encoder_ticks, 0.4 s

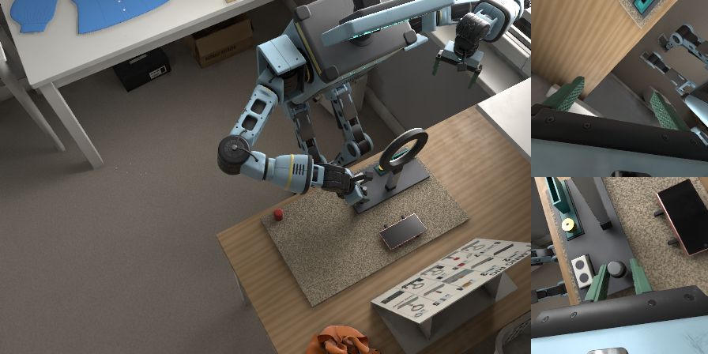R joints 118 61 -100 116 -80 48 -31, 476 -174 834, 11 57 -82, 98 -19 0, 35. L joints 142 59 -77 132 -61 105 -162, 343 239 1041, 0 0 -100, -86 -50 0, 110. Torso joints 349. Base. Camera 1033 -762 2267, -47 20 -86, 48 88 -5
3391,2737,910,3372,1141,2590,1698,35,3666,2716,1169,3548,1356,3237,209,110,349,0,0,2048

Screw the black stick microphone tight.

3267,2629,1088,3182,1295,2886,1225,35,3663,2717,1168,3550,1354,3236,208,110,350,0,0,2048
